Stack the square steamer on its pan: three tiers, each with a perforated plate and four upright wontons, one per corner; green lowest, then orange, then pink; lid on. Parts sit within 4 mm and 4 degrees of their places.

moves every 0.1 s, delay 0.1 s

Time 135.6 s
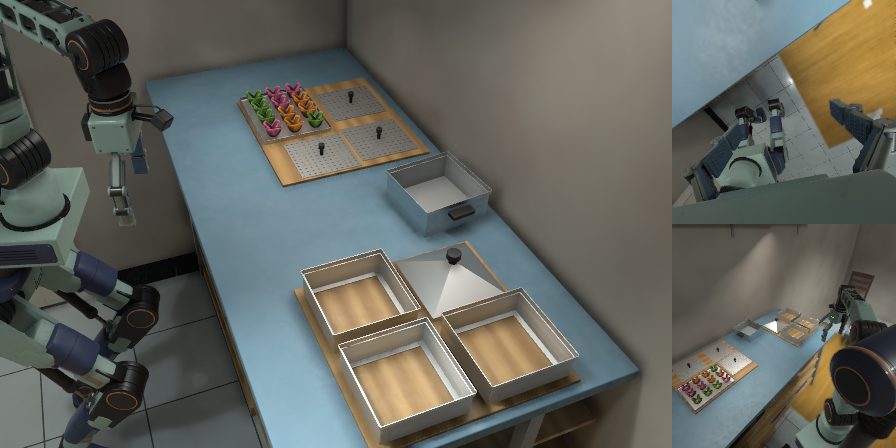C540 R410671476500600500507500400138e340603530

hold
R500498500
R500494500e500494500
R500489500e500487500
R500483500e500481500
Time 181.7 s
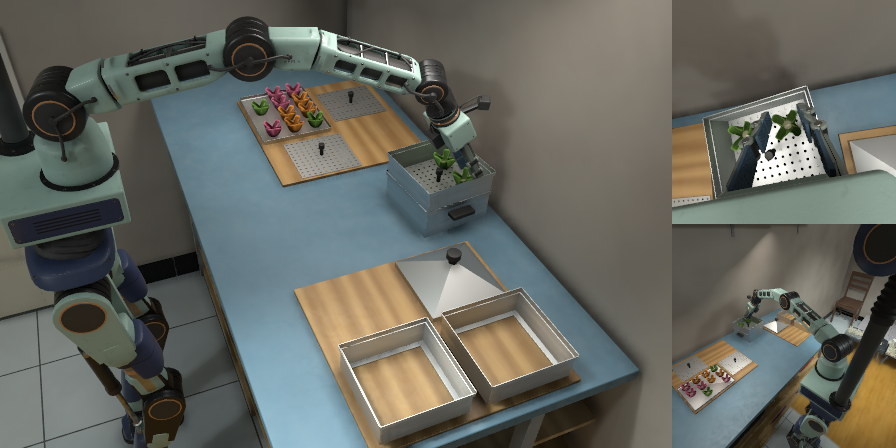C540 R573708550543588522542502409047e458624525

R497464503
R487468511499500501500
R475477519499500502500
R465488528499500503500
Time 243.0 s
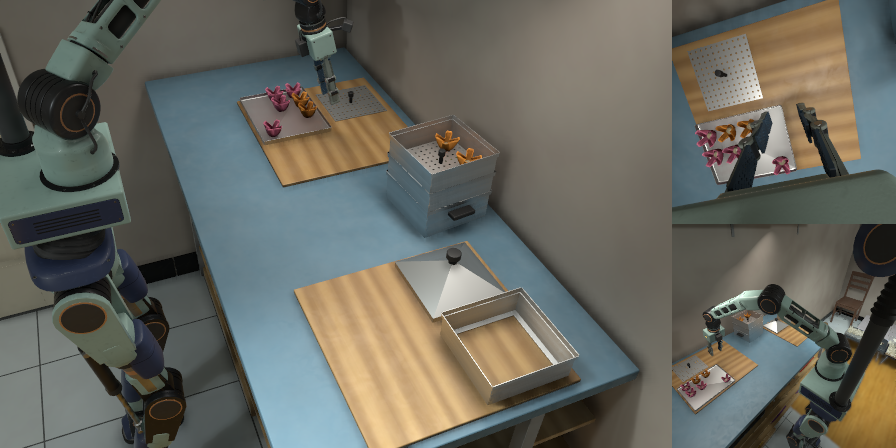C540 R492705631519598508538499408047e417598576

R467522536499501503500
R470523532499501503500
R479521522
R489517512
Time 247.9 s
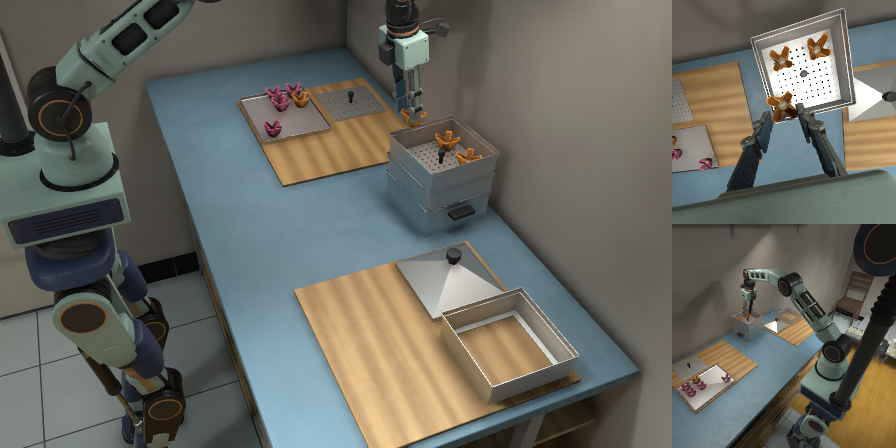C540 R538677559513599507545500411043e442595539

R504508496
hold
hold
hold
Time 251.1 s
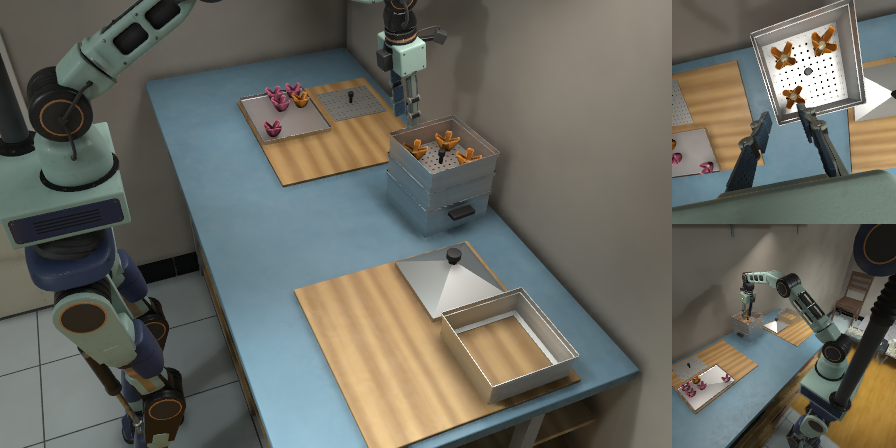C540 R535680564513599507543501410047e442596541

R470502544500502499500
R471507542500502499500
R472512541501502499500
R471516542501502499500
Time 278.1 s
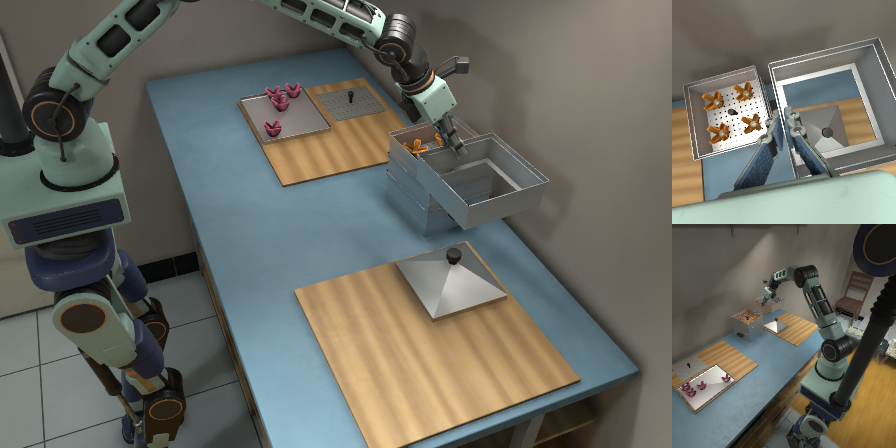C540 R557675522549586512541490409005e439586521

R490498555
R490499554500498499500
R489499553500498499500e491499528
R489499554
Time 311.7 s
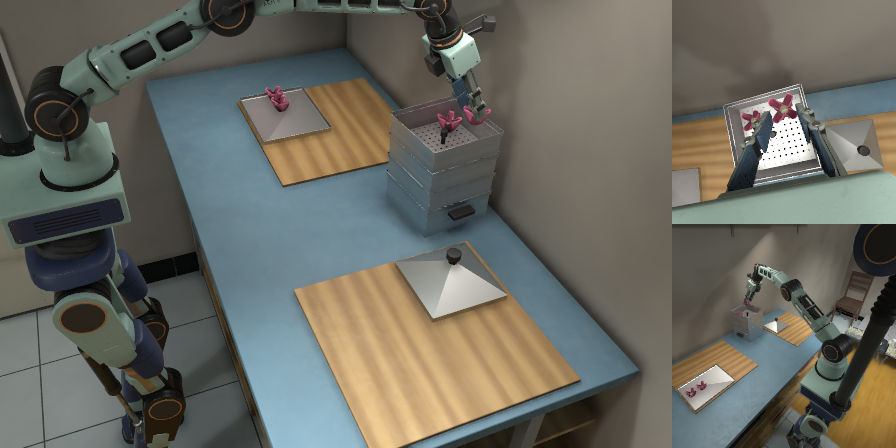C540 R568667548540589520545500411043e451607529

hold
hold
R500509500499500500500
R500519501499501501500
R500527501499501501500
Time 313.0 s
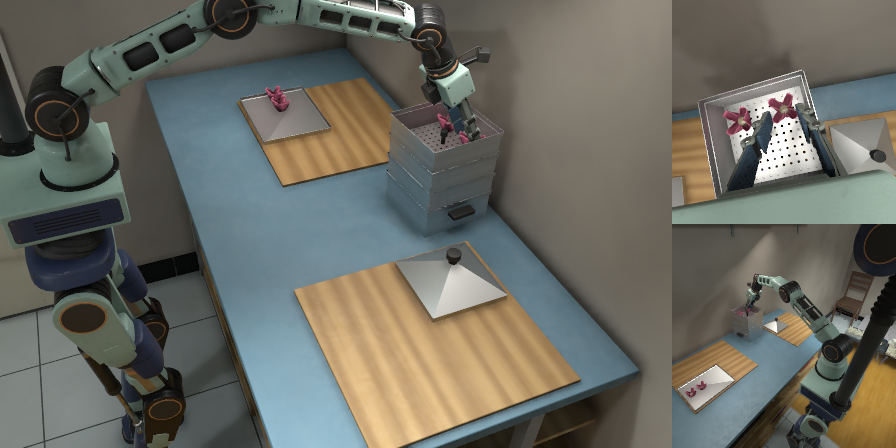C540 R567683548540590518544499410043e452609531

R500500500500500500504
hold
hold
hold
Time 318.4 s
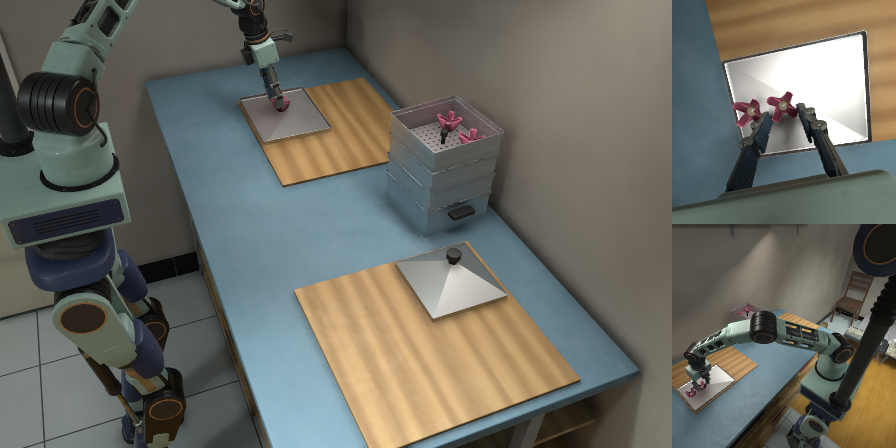C540 R456724658519598508544499410047e394610594

R500500500500500500494
hold
hold
hold
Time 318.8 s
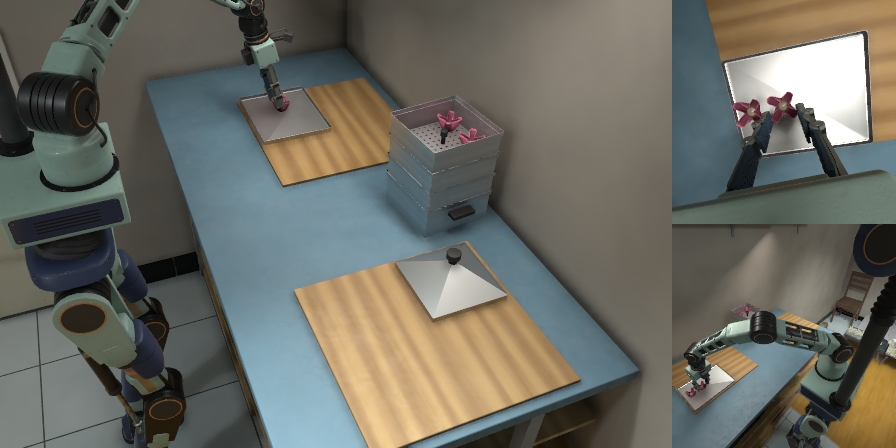C540 R456724659519598509544499410043e394611594

hold
hold
R500493499
R501484498
R505473494
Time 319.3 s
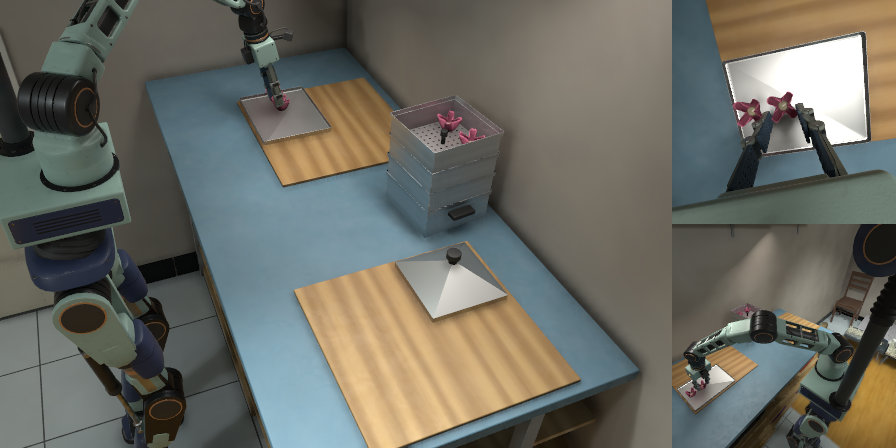C540 R456722658519598509544499410043e394610594

R510467487
R520468477500500501500
R528473468
R531477463
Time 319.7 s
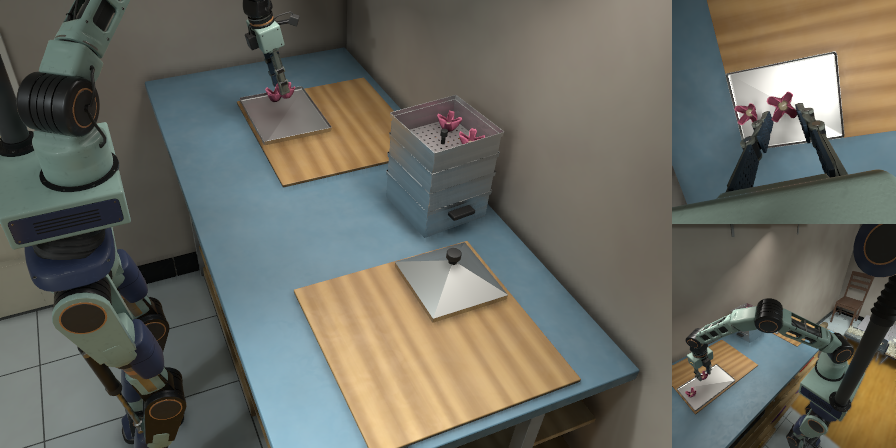C540 R462709651519598509544500410043e395600588

R530478464
R531478465
R532478464e511485482
R531478463
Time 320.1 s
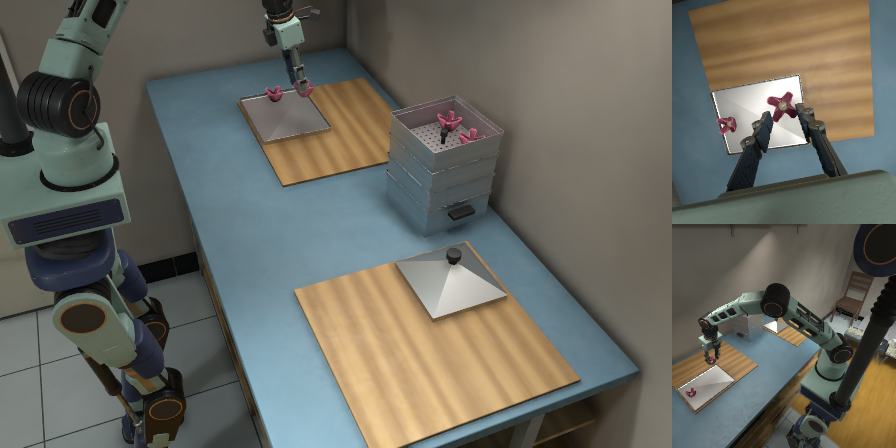C540 R476699635518598509544500410043e401591579

R530477464500499500500
R531477463
R532478463
R531478464
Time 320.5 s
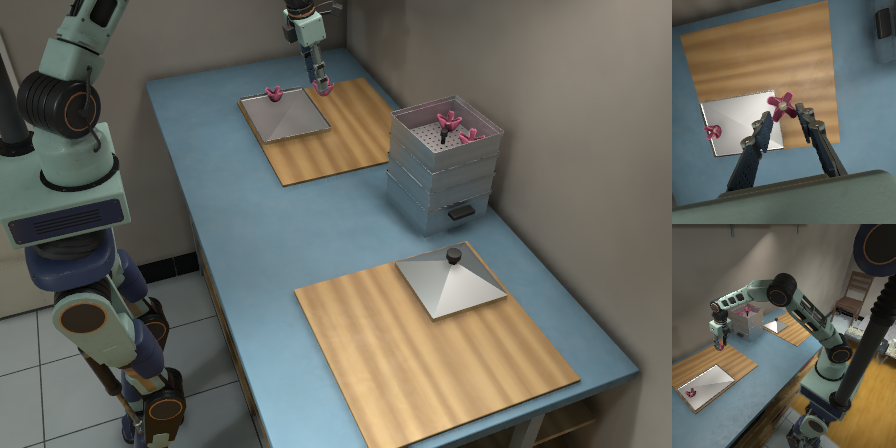C540 R489689619518598510545501411043e407585570

R531478464
R530478464
R532477463
R531478465
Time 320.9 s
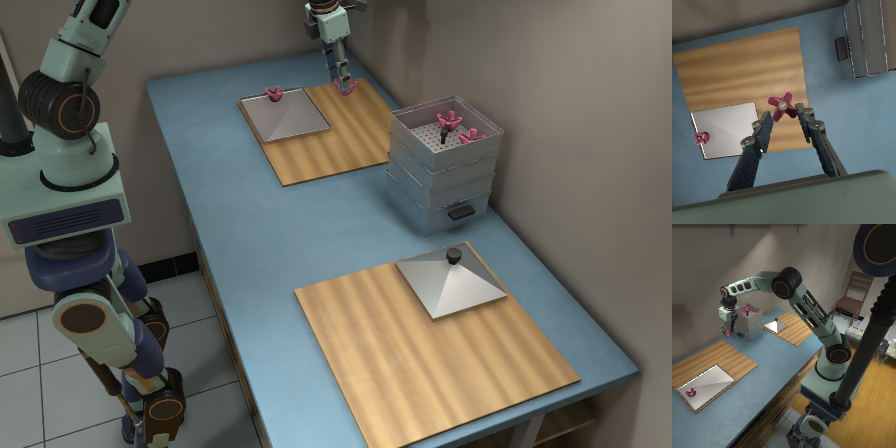C540 R502679602518598510545501411043e413582562

R530479464
R531478463
R531478463e516504488
R531479464
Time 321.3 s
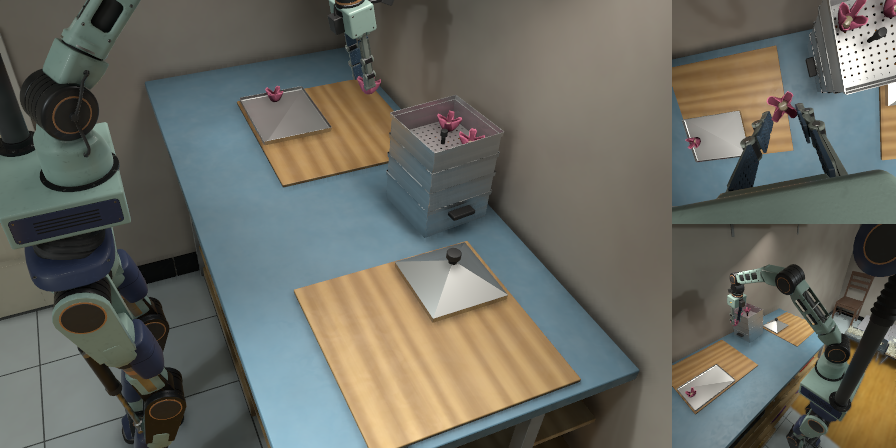C540 R515670586518598510545501411043e420581554

R531479465
R533484461
R534491460
R532500463
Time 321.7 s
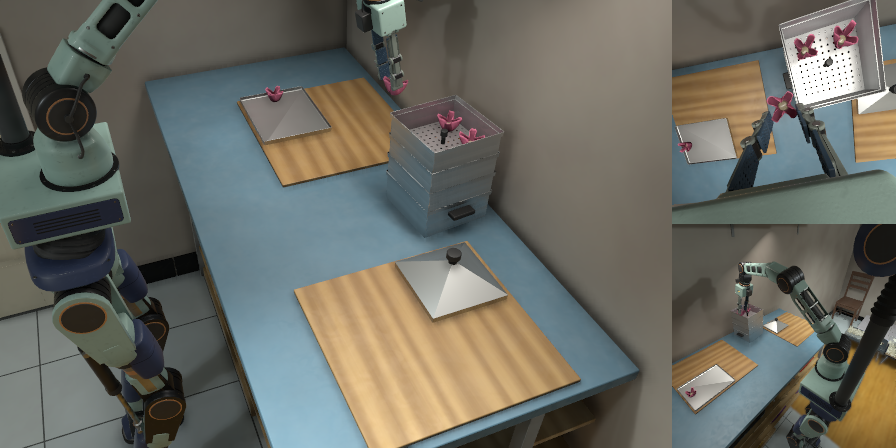C540 R529662570517598509545501411043e429585548

R529507467
R519512478
R510513488
R504508496
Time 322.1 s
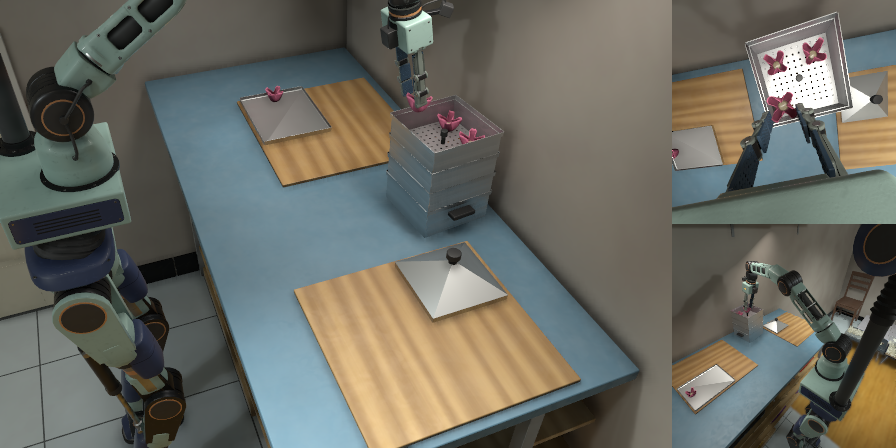C540 R539666557517598510545501411043e439592541

hold
hold
hold
hold
R499509501499500499500
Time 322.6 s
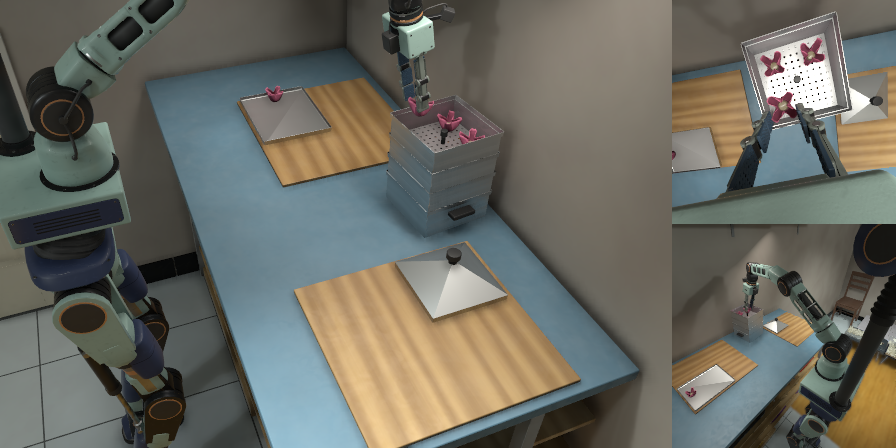C540 R540667557518598509545500411043e440593541

R499520501
R499526501
R500528500
R500525500
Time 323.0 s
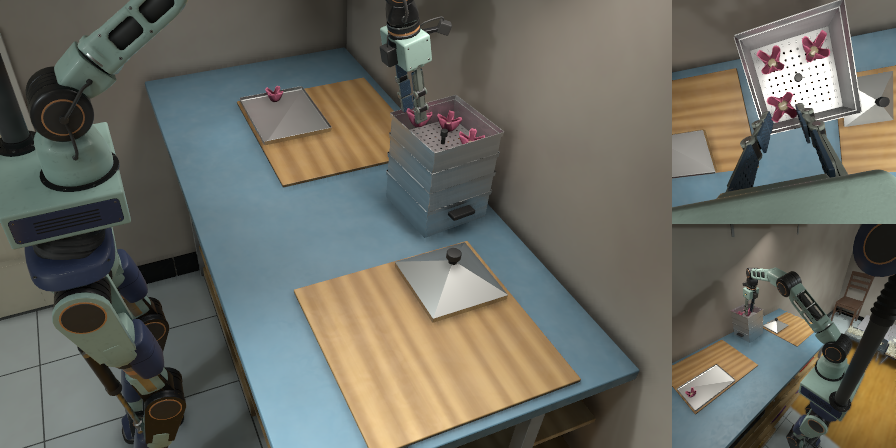C540 R540674557519598509545499411043e439593542

R500519500
R500511500
R500506500
hold
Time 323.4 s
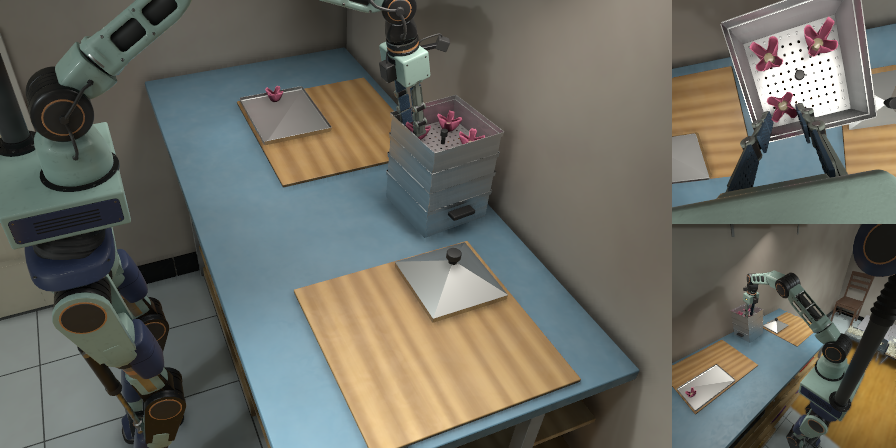C540 R540683557519598509545499411043e440595543

hold
hold
R500500501500500500504
hold
hold
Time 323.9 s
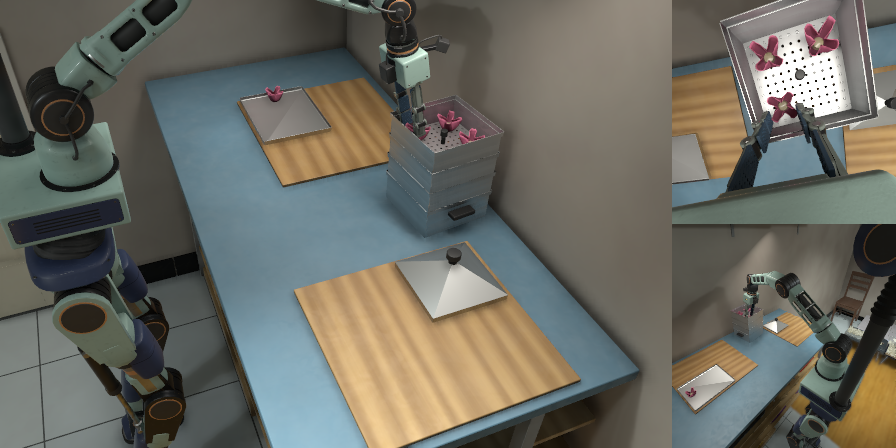C540 R540683557519598509545499411046e441595543

hold
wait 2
R500493500
R500483500500500500505
R499471501
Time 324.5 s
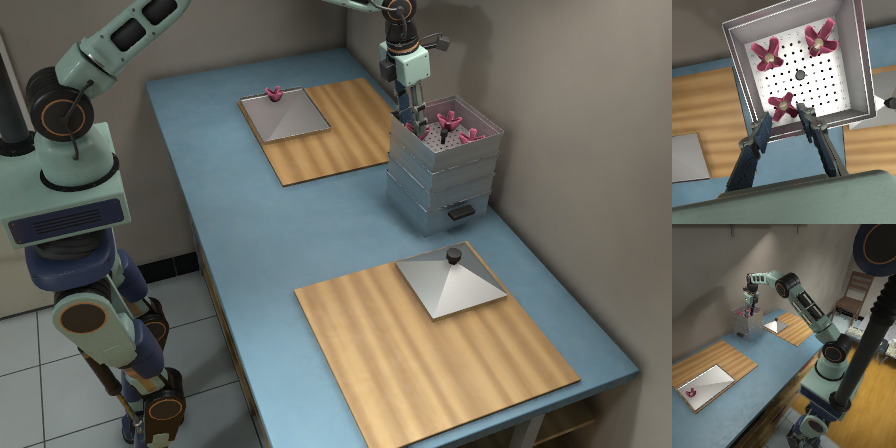C540 R540681557519598509545499411047e440595543

R496465504
R487471515
R478482528500501500500e480485515
R471493537e475484520
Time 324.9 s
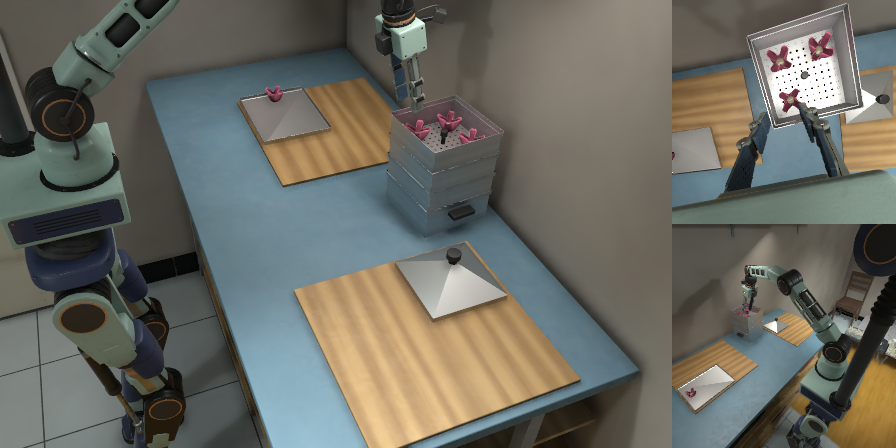C540 R536668562519598509545499411052e437591543

R467500541500501500500e473484520
R466507541500501500500
R466513542
R467518541500501500500
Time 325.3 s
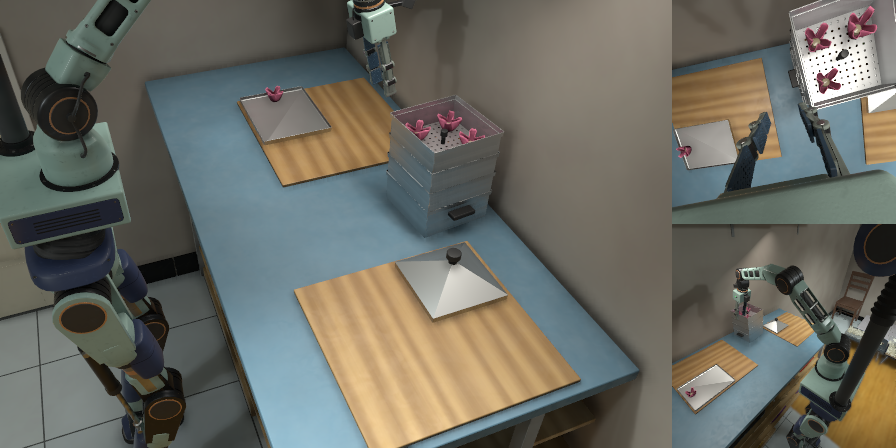C540 R524668577520598509543499410052e425584551

R468520541
R468520540501501500500
R468520541
R468520540500501500500
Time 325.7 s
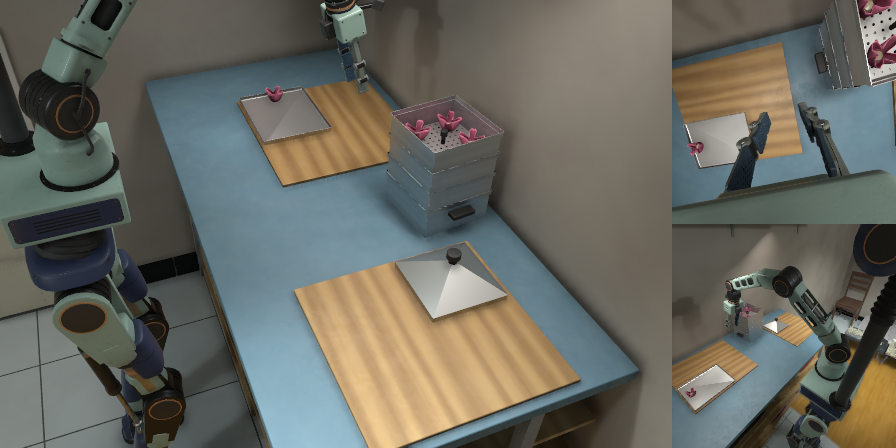C540 R508678597520598509542500409052e417582559

R468520539
R467521540500501499500
R467521540e482508522
R468520540e483510522
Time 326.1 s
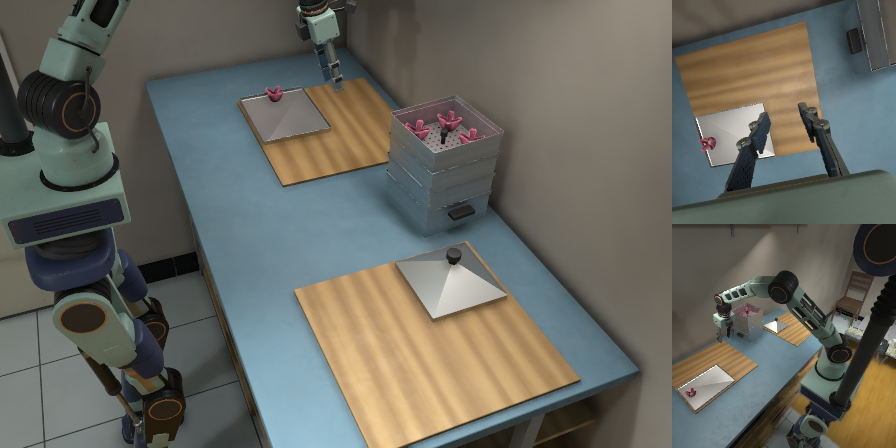C540 R494687615522597508540499408052e410584567

R469520540501501500500e484512521
R469519540e484513520
R468520540e484515521
R468520540501501499500
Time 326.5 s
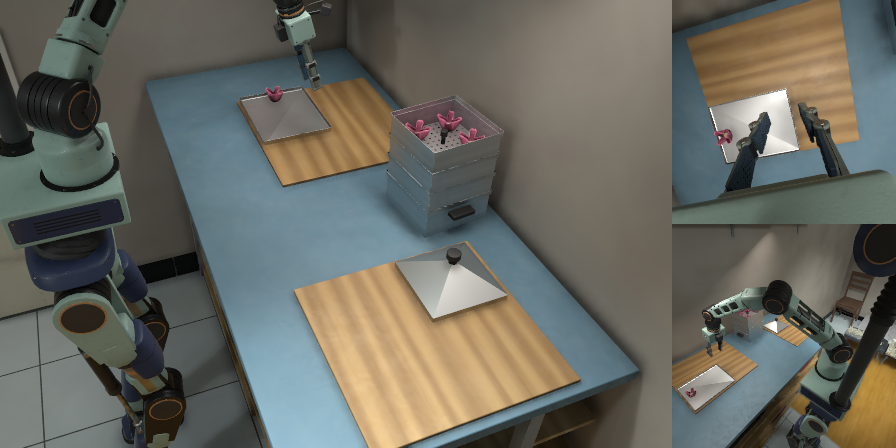C540 R481695633522597509539499408052e402589577

R468520540
R468520540
R469520539501501500500
R468520540
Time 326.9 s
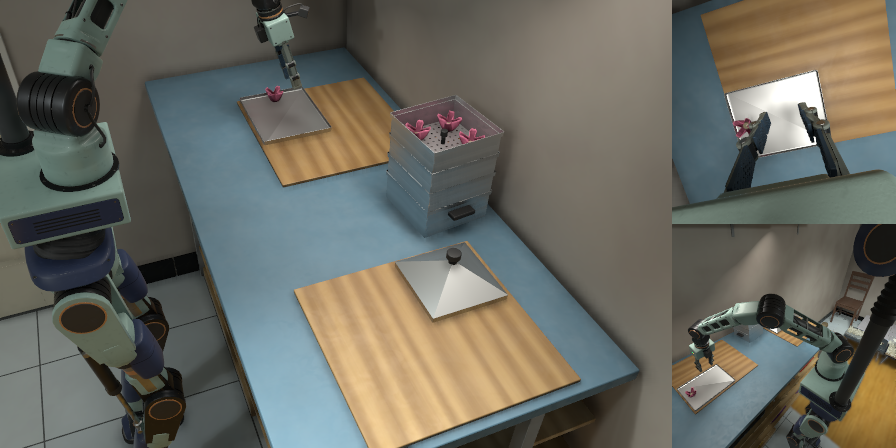C540 R469703648523597509538499408052e395597586

R468520540501501499500
R470521538
R473522534
R482520523
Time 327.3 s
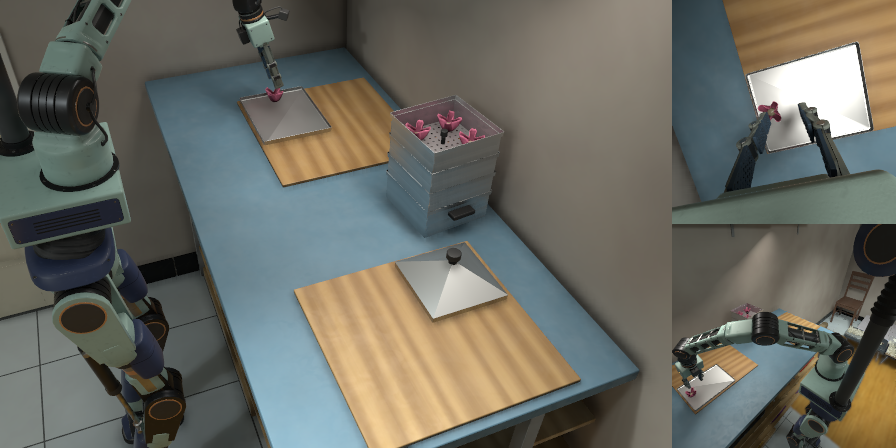C540 R454713668524597509537499407052e390609595

R491516511
R497509504501500500500
hold
hold
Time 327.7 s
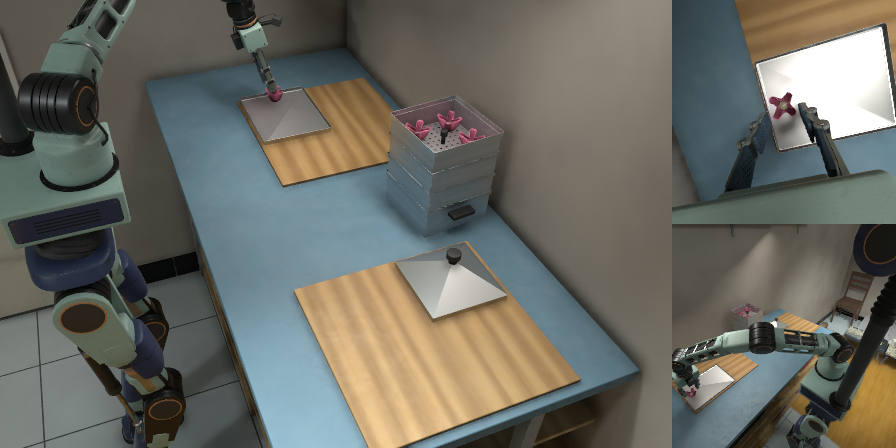C540 R450719672524597509537499407052e388617598

hold
hold
R501504501500501500500
R501508501
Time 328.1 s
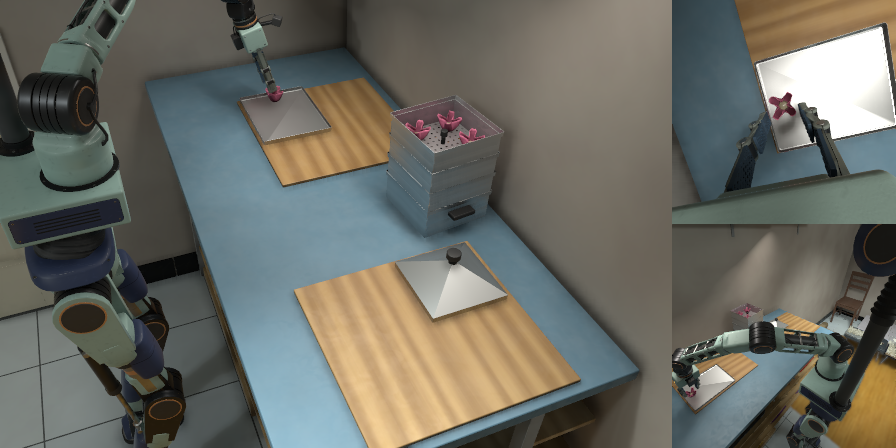C540 R450719672524597509536500407052e388616598

R501510501
R500509501
R500508500
R500505500
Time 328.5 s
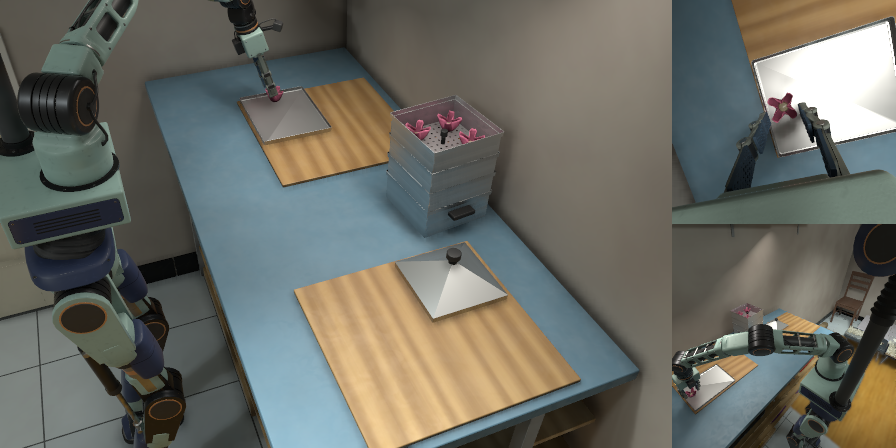C540 R450723673524597509536500407052e389619599

hold
hold
R500500500500500500489
hold
hold
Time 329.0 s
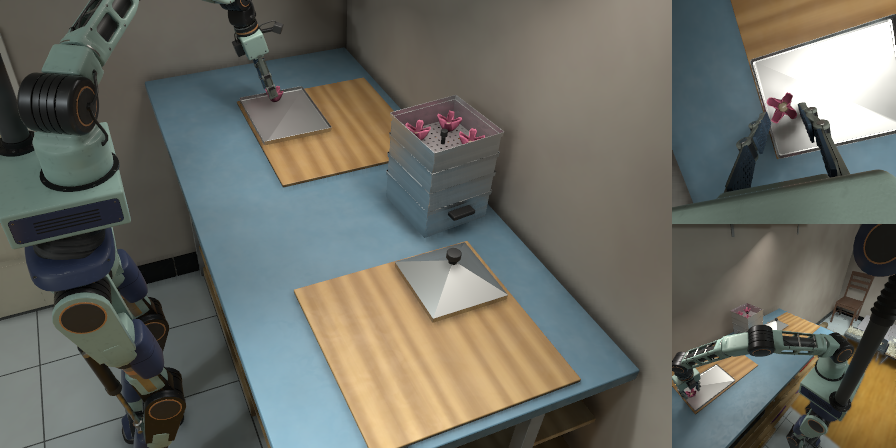C540 R450724673524597509536500407052e389620599

hold
hold
hold
R500492500
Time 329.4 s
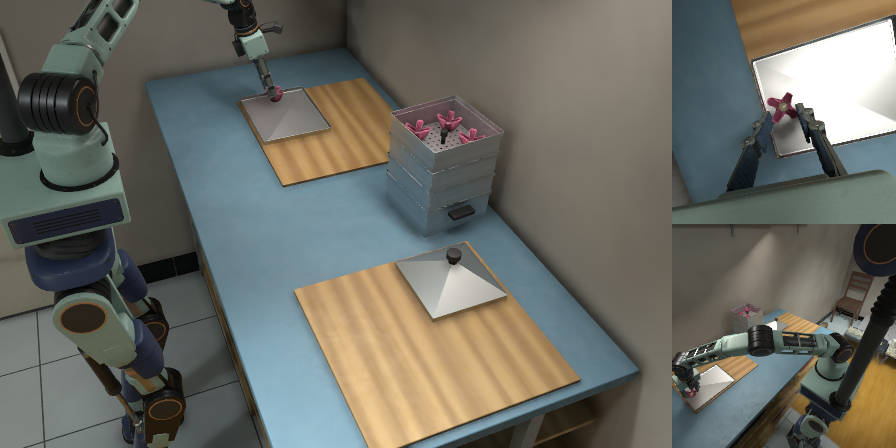C540 R450724673524597509536500407043e389620599

R501483499
R506472492
R512466483
R521468472
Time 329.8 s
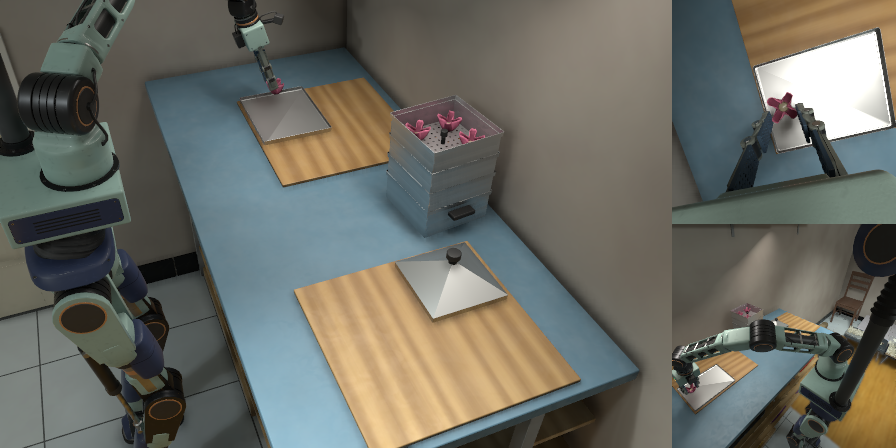C540 R452715670525596509536500407043e389615597

R527475464500499500500e507469483
R530479460e509471482
R531478458499499500500e512472480
R532477458e514474479
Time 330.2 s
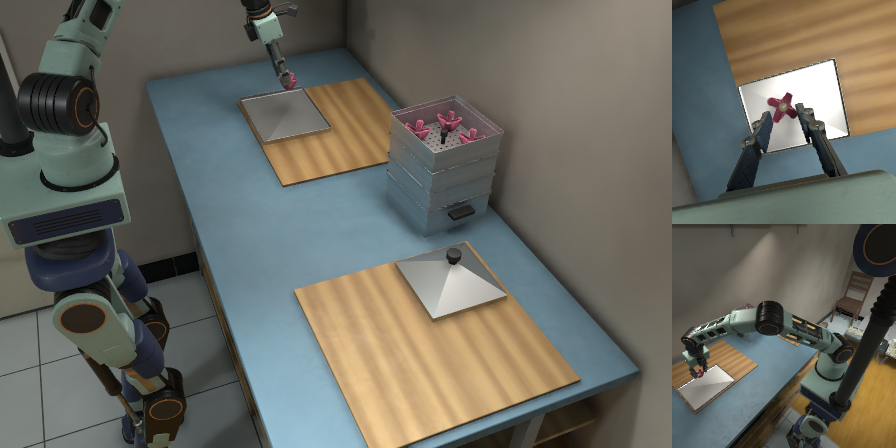C540 R464704655525596510537500407043e391601590

R531479459499499500500e514478479
R531479460e514480479
R531479459e514481479
R531479459500499500500e514483479
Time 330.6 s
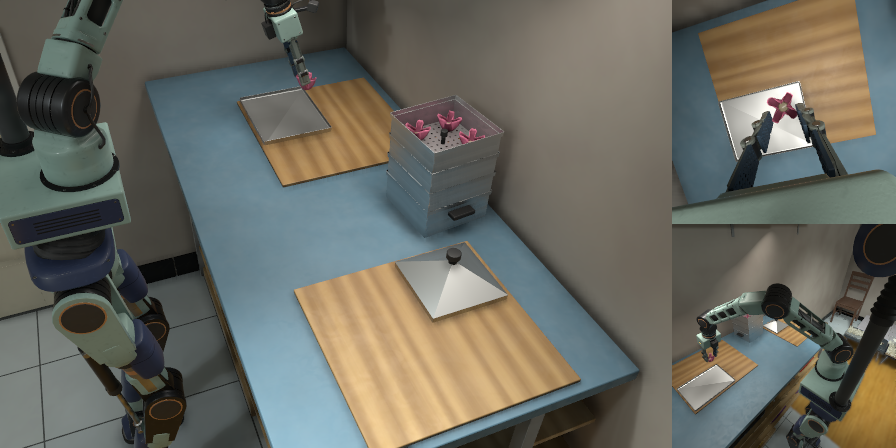C540 R477694636524596510538500408043e397590580

R531479459
R531478458
R531478458499499500500
R532478460
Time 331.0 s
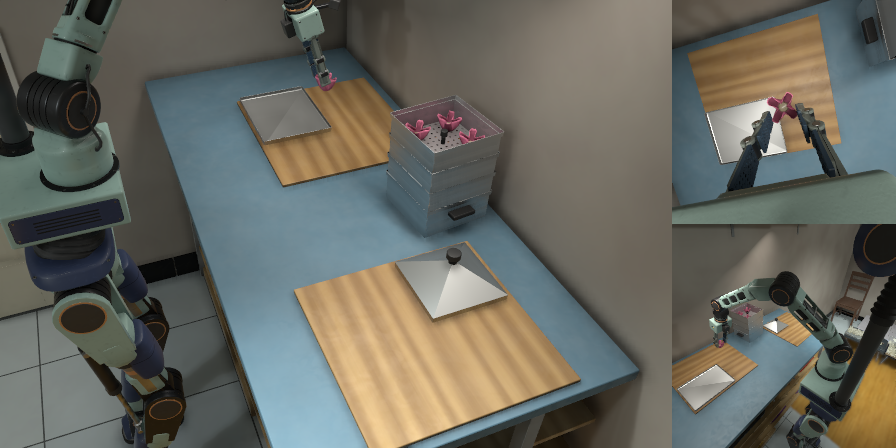C540 R490685618524596511539500408043e403583570

R531479460
R531479460500499500500
R531478459
R531478459499499500500
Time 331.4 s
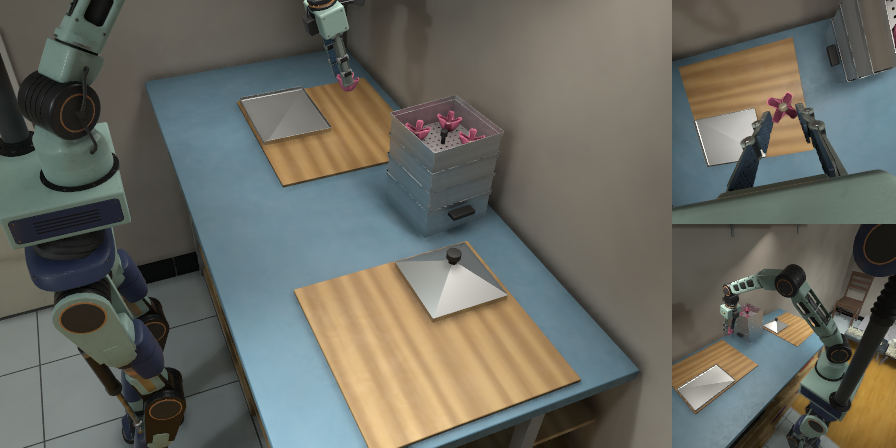C540 R502677603524597511541500409043e410579560

R531478460
R532478459
R531480459500499500500
R531483459e519505486
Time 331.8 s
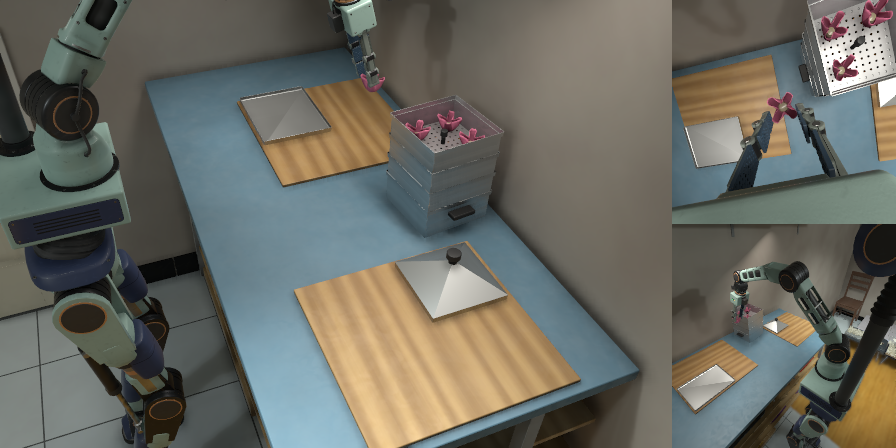C540 R517666582523597510542500409043e417578552

R532486458e521508487
R532492458e524511484
R534497455500499499500e526514482
R534500456
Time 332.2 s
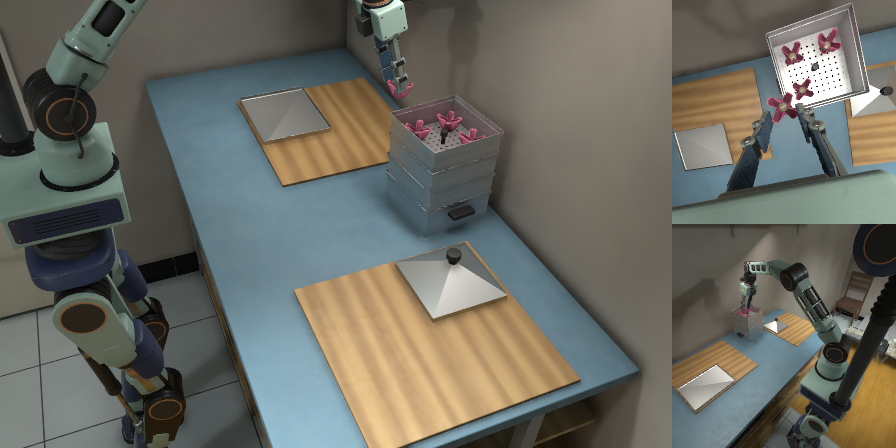C540 R531661563523597511543500410043e426581545

R534501456500499500500
R533505458
R529509462
R520512473500500499500
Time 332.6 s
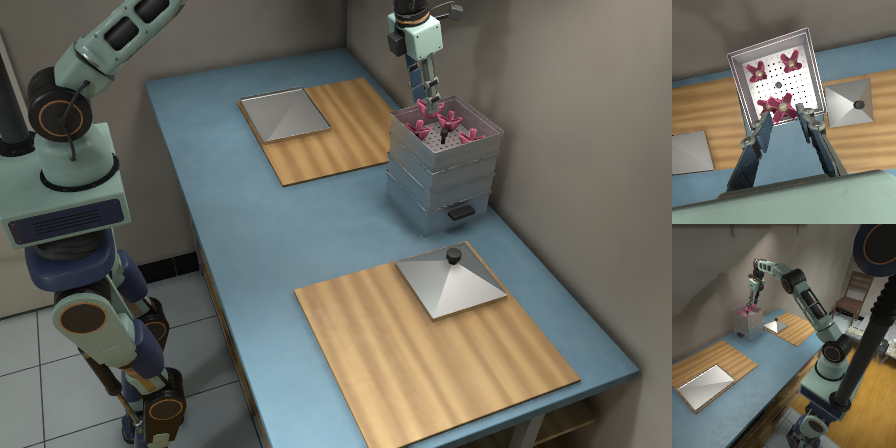C540 R543662546522597511544500410043e439591536

R511512485
R504507496
R501503500
hold
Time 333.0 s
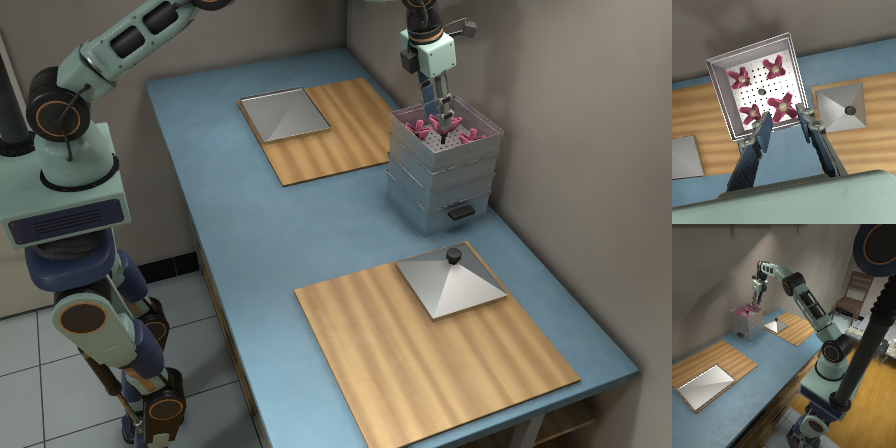C540 R549666538523597511544500410043e445597531

hold
hold
R500510500501500501500
R500521499501501502500
R501528499
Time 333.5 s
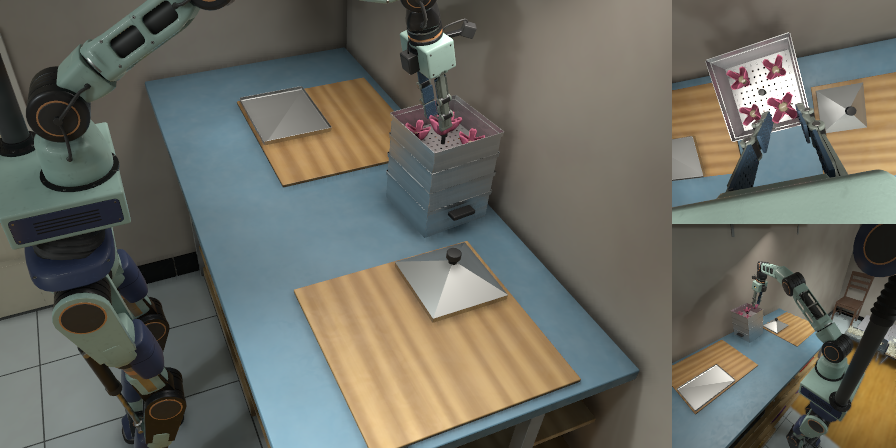C540 R549668539523597512544501410043e445597531

R500527500
R499523501
R500518501
R500512500
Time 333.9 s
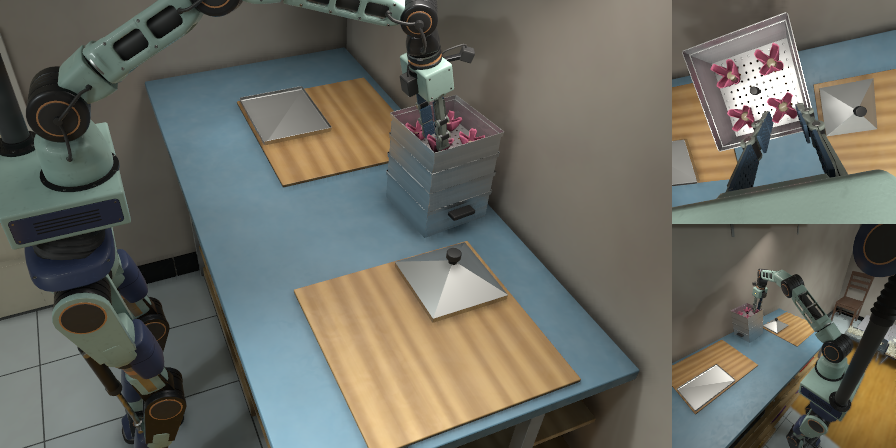C540 R549679538521597512544501410043e447599532

R500507500
R500503500
hold
hold
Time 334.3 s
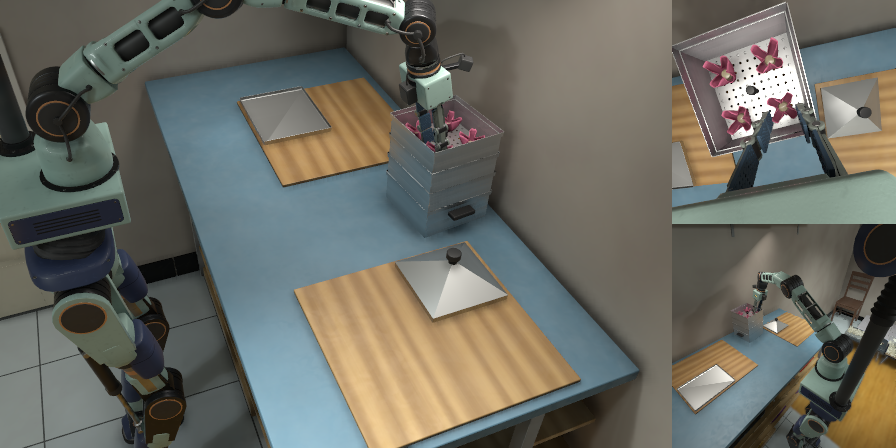C540 R549683538522597512544501410043e447600532

R500501500500500500504
hold
hold
hold
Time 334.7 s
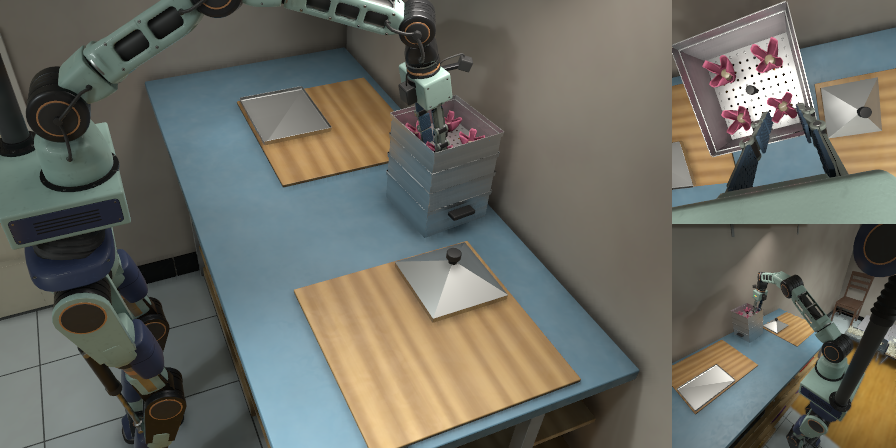C540 R549683538522597512544501410047e447600532

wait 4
R501500499
hold
hold
hold
R500493500
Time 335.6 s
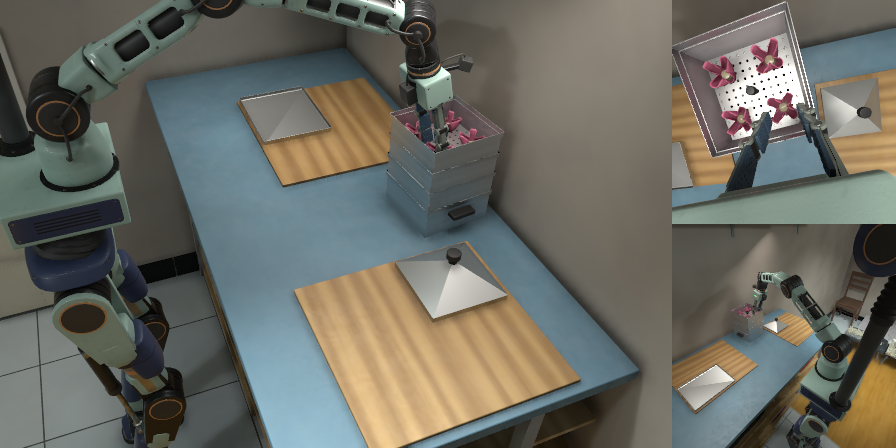C540 R549683538522597512544501410047e447600532

R500485500500500500497
R500474499
R500468497
R501469489501501499500
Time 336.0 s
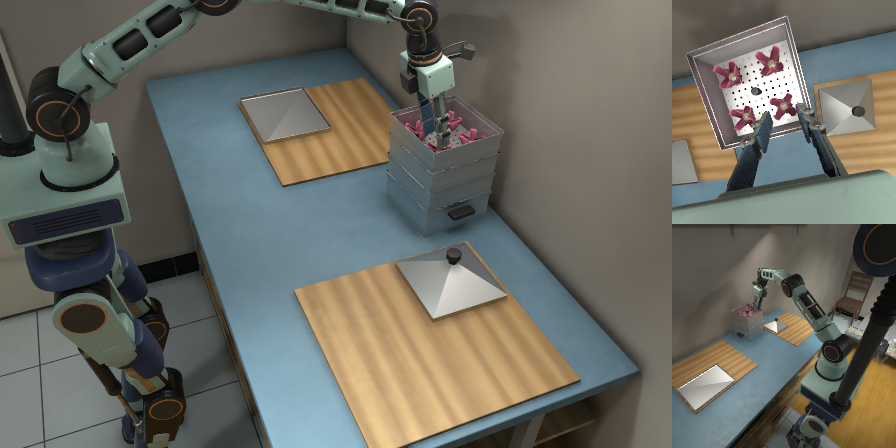C540 R549675538522597512544501410044e446599531

R503475479501501498500
R505485466502502496500
R506495456502502495500e496490483
R507503452502502494500
